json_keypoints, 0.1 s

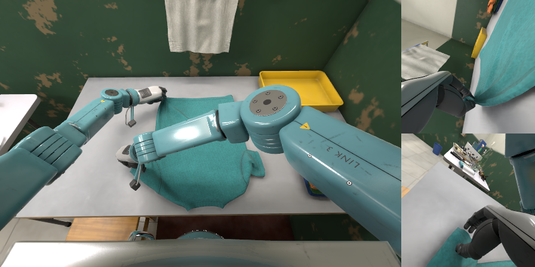R 373 223 28, 0 0 -100, 45 90 0, 37, tips 15 21 124, 21 73 125, 4 73 125. L 685 172 41, 56 -15 -81, -35 85 -40, 0, tips 15 -43 122, 20 -56 126, 4 -53 123. Base. Head 0 56. Camera 131 0 595, 56 0 -83, 0 -100 0
{"right": {"points": [372.8, 222.5, 148.3, 360.2, 197.0, 28.2, 385.7, 248.2, 28.3], "thumb": [15.3, 20.7, 124.1], "index": [21.2, 72.7, 125.4], "middle": [4.2, 73.2, 125.0]}, "left": {"points": [617.1, 190.5, 138.0, 681.5, 180.5, 36.7, 688.4, 163.5, 44.7], "thumb": [15.3, -43.4, 122.2], "index": [19.5, -55.6, 125.8], "middle": [4.1, -52.6, 123.4]}, "base": [0.0, 0.0, 0.000], "head": [0.000, 0.980]}

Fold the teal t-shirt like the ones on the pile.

{"right": {"points": [373.7, 223.6, 140.2, 361.2, 198.1, 20.2, 386.7, 249.4, 20.3], "thumb": [15.4, 20.5, 124.2], "index": [21.2, 72.8, 125.4], "middle": [4.3, 72.8, 125.2]}, "left": {"thumb": [17.7, -63.8, 112.6], "index": [19.9, -36.2, 117.5], "middle": [4.5, -47.6, 120.8]}, "base": [-0.2, -0.1, 0.000], "head": [0.001, 0.978]}
